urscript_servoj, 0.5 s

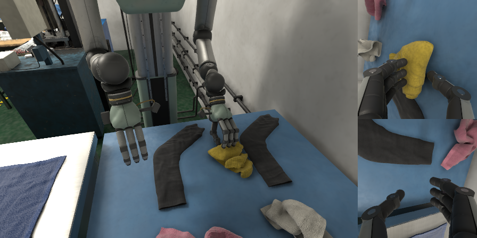R joints 1 2 -14 110 -9 -89 14, 525 -126 981, 37 6 -93, 92 14 37, 50, tips 0 -35 145, 23 32 146, 0 33 147, -23 33 146. L joints -25 3 -10 108 9 -40 18, 455 187 874, 68 -3 -74, -71 -29 -64, 39, tips 0 29 145, 23 -28 147, 0 -28 146, -23 -28 146. Torso joints 935. Base. Camera 898 -68 1378, -77 15 -62, 21 98 -2
servoj([0.0150, 0.0334, -0.2448, 1.9200, -0.1544, -1.5454, 0.2505]) # right
rq_move(155) # right
set_thumb([0.000, -0.035, 0.145]) # right
set_index([0.023, 0.032, 0.146]) # right
set_middle([0.000, 0.033, 0.147]) # right
set_ring([-0.023, 0.033, 0.146]) # right
servoj([-0.4438, 0.0559, -0.1817, 1.8880, 0.1556, -0.6937, 0.3170]) # left
rq_move(175) # left
set_thumb([0.000, 0.029, 0.145]) # left
set_index([0.023, -0.028, 0.147]) # left
set_middle([0.000, -0.028, 0.146]) # left
set_ring([-0.023, -0.028, 0.146]) # left
set_torso([0.935])
set_base([0.000, 0.000, 0.0000])

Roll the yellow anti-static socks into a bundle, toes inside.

rq_move(154) # right
set_index([0.023, 0.033, 0.146]) # right
set_middle([0.000, 0.033, 0.146]) # right
servoj([-0.4423, 0.0564, -0.1818, 1.8745, 0.1547, -0.6668, 0.3191]) # left
rq_move(193) # left
set_thumb([0.000, 0.023, 0.145]) # left
set_index([0.023, -0.022, 0.147]) # left
set_middle([0.000, -0.022, 0.146]) # left
set_ring([-0.023, -0.022, 0.146]) # left
set_base([0.000, 0.000, -0.0004])
